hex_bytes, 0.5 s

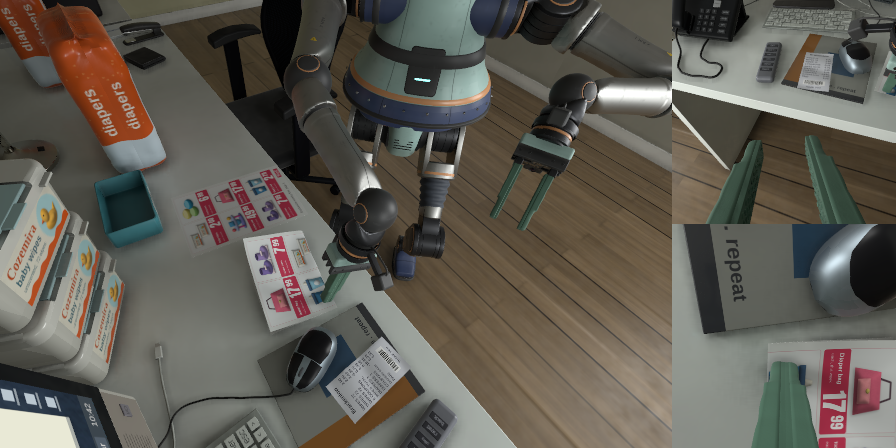R 11 630 339, -29 95 -13, -87 -32 -36, 0. L 313 457 400, -42 61 -67, -84 1 54, 35. Camera 645, 3 77 63, 100 -4 0

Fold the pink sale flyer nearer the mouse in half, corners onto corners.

80280F7D7800800800FFF8008008008008008008F2
